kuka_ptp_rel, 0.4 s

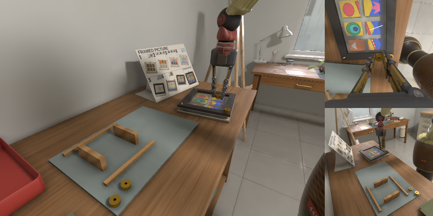R joints 43 11 38 89 1 42 -122, 435 -367 957, 1 1 -100, -98 20 0, 23. Torso joints 247. Base. Camera 490 336 1218, 24 -86 -44, -97 -26 -1

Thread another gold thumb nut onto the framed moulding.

PTP_REL {A1 9.98, A2 5.33, A3 -2.21, A4 -5.94, A5 -0.21, A6 2.80, A7 -20.75}
GRIP(18.7)
